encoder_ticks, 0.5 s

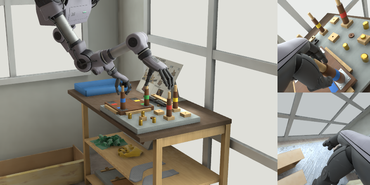R joints 22 -10 96 -10 -81 -1, 586 -210 1235, 0 0 -100, 100 0 0, 96, tips 15 -12 123, 26 105 124, 5 106 125, -16 106 122, -40 102 103. L joints -49 10 105 -33 -33 69, 164 367 1008, -1 -1 -100, -83 -56 1, 34, tips 15 -23 124, 23 -71 125, 5 -71 125, -11 -40 66, -27 -37 59. Torso joints 791. Base. Camera 1164 -1990 1716, -34 90 -27, 94 35 0
2301,1932,3141,1935,1124,2036,96,15,-12,123,26,105,124,5,106,125,-16,106,122,-40,102,103,1495,2167,3240,1668,1676,2830,34,15,-23,124,23,-71,125,5,-71,125,-11,-40,66,-27,-37,59,791,0,0,2048

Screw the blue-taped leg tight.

2302,1932,3140,1934,1124,2036,96,15,-12,123,26,105,124,5,106,125,-16,106,122,-40,102,103,1669,2026,3205,1599,1169,3290,34,15,-23,124,22,-72,125,5,-71,125,-11,-40,66,-27,-38,59,791,0,0,2048
